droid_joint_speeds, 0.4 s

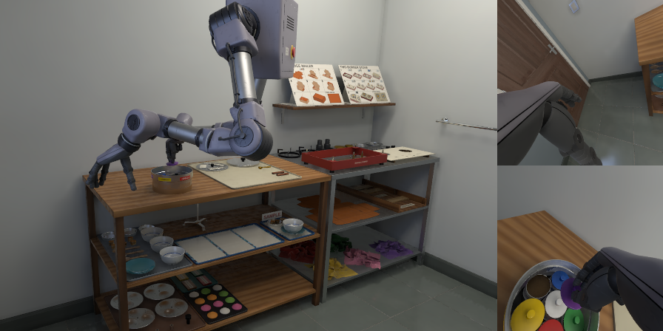R joints 7 0 77 -32 -58 54, 514 -345 144, 3 -4 -100, 73 -68 5, 5, tips 15 36 124, 21 57 125, 5 55 125, -12 43 56, -28 40 51. L joints -26 24 126 12 -62 16, 353 346 232, 0 0 -100, -100 0 0, 96, tips 15 12 123, 26 -105 124, 5 -106 125, -16 -106 122, -40 -102 103. Torso joints 695. Base. Camera -342 1361 593, 26 -93 -24, -96 -28 3

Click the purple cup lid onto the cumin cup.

[0.28, -0.11, -0.48, -0.08, 0.29, -0.10, 1.00, 0.000, 0.014, -0.009, 0.000, -0.008, -0.004, 0.000, -0.005, -0.003, 0.000, 0.000, 0.000, 0.000, 0.000, 0.000, 0.00, 0.00, 0.00, 0.00, 0.00, 0.00, 0.00, 0.000, 0.000, 0.000, 0.000, 0.000, 0.000, 0.000, 0.000, 0.000, 0.000, 0.000, 0.000, 0.000, 0.000, 0.000, 0.000, 0.000, 0.000, 0.000]
